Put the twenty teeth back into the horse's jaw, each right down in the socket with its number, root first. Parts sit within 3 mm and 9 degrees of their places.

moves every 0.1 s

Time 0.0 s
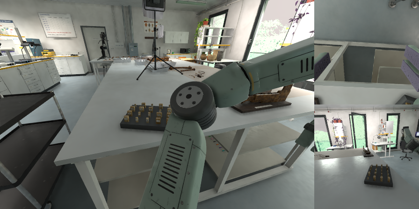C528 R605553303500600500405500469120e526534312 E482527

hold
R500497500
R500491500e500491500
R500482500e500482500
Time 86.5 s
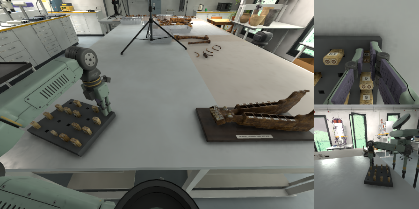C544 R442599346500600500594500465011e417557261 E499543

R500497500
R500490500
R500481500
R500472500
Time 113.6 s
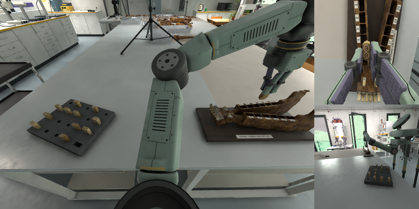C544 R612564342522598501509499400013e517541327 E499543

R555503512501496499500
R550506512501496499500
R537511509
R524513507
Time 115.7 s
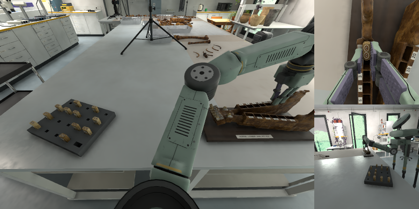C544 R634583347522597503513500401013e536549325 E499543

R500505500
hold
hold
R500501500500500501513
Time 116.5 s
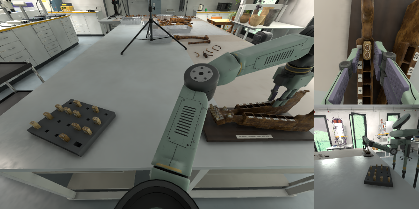C544 R634584347522597503513500401026e536550326 E499543

hold
R500494500
R500482500
R494475500
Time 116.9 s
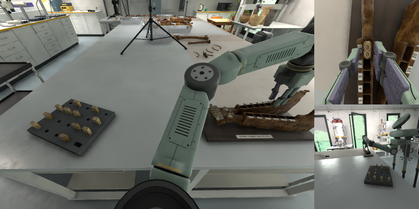C544 R634582347522597503513500401026e537548325 E499543

R484477499
R469484501500501501500
R455490500500503501500
R446496499501504502500
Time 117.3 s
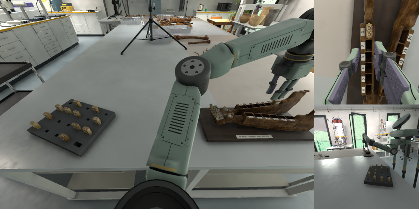C544 R623574347522598503512500401026e527544327 E499543

R441498499501504502500
R440500499500504502500
R439501500499504503500
R440501499499504503500
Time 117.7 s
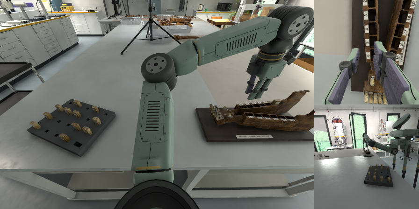C544 R599573346520598503506502400026e503544330 E499543

R441501499500504503500
R439502499500504502500e448509496
R441502499500504502500e451511494
R440502499499503503500
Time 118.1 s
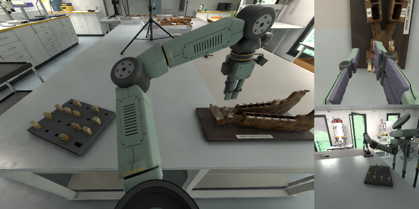C544 R575574346517598503501503400026e482547328 E499543

R439502499499504503500
R440503499500504503500
R441503500500504503500e451500475
R441503499500504503500e453498472
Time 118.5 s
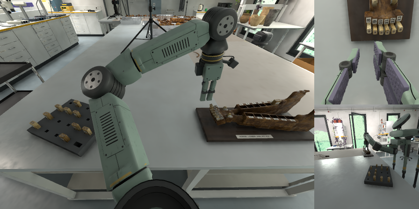C544 R550574345515599503495503400026e461550321 E499543

R440503499499504502500e455502471
R440503499499504502500e457499466
R441504500500504502500e460498463
R441503499500504503500e463494459
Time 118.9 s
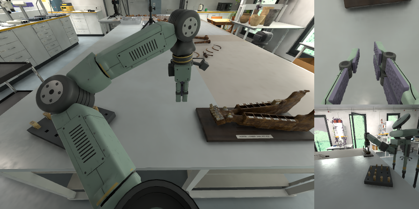C544 R526576345512599502490503401026e443550307 E499543

R440504499500504503500e466500461
R441504499500503502500e470500460
R441504499500503502500e474500460
R440504499499504503500e477495457
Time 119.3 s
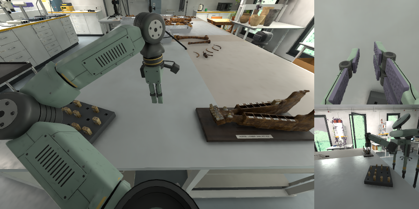C544 R504577344510599502485503401026e430550290 E499543

R440505499500504503500e481496459
R442505499500504502500e484500464
R442506499500503502500e487498464
R441505499500504502500e489499467
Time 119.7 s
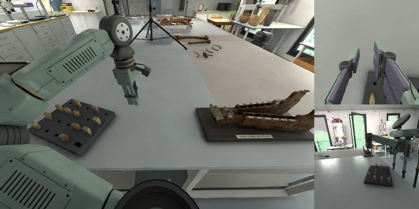C544 R477580344508600501479503402026e423549274 E499543

R440505499500504503500e491502472
R442506499500504503500e495497473
R442506500500503503500e496497475
R441505499500503502500e496501481
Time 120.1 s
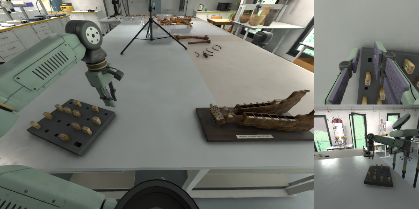C544 R453582344504600501474502404026e420548263 E499543

R440506499500504502500e495506486
R441507499500504502500e499497485
R441506499500504503500e500495488
R444506499500503503500e499501494
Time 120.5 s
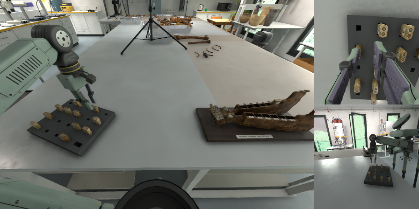C544 R431584343503600500469501405026e419549257 E499543

R445510500500503502500e497507498
R455514500500503502500e497509500
R468516501
R483513501
